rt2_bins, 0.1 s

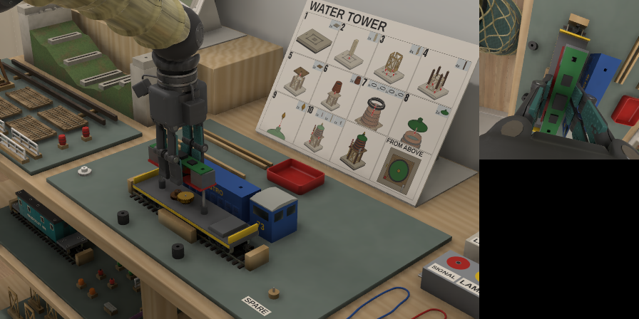R 686 131 112, 0 0 -100, 92 38 0, 33. Camera 393 -1005 734, 29 84 -46, 94 -33 -1

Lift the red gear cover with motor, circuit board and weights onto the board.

0 128 129 135 128 128 128 254
